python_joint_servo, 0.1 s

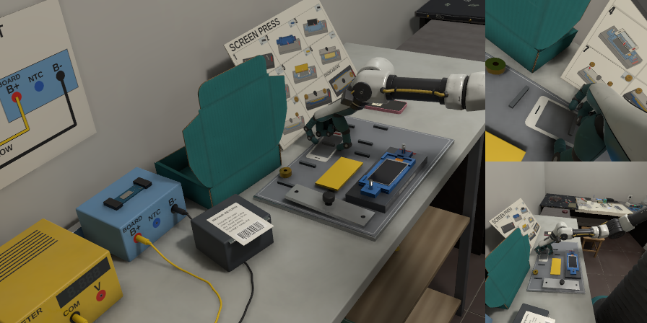R joints 20 28 66 30 -49 9, 535 -458 15, 6 15 -99, 95 -31 2, 33, tips 16 14 110, 15 80 111, 7 44 67, -10 41 59, -22 41 53. Torso joints 444. Base. Camera 280 760 771, 31 -79 -53, -95 -29 -12
arm.servo_j([0.341, 0.480, 1.144, 0.517, -0.851, 0.148])
arm.gripper.move(0.033)
arm.move_thumb(0.016, 0.014, 0.110)
arm.move_index(0.015, 0.080, 0.111)
arm.move_middle(0.007, 0.044, 0.067)
arm.move_ring(-0.010, 0.041, 0.059)
arm.move_little(-0.022, 0.041, 0.053)
torso.move(0.444)
base.move(0.000, 0.000, 0.000)

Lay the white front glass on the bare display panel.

arm.servo_j([0.313, 0.496, 1.218, 0.511, -0.893, 0.188])
arm.gripper.move(0.030)
arm.move_thumb(0.016, 0.017, 0.110)
arm.move_index(0.015, 0.078, 0.111)
arm.move_ring(-0.011, 0.041, 0.059)
arm.move_little(-0.021, 0.041, 0.053)
